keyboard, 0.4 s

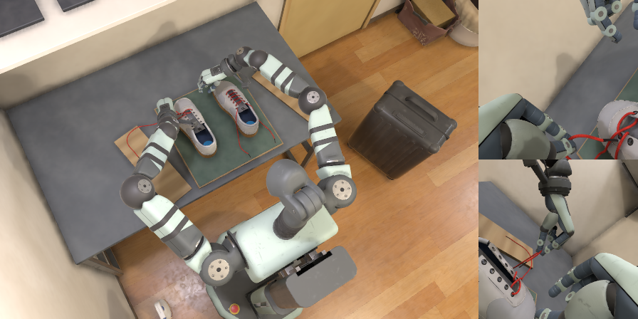R -41 1328 756, -29 95 -14, -92 -32 -24, 9, tips 13 24 105, 13 54 105, 5 37 63, -8 34 56. L -165 1355 683, 3 97 22, 31 21 -93, 0, tips 13 -35 104, 14 -43 106, 6 -37 56, -8 -35 50. Base. Camera 2260, 6 94 35, 100 -6 0

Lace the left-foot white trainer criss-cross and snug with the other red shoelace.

R> a1 f4 i1 q1 L> d8 f3 s2 k1 j1
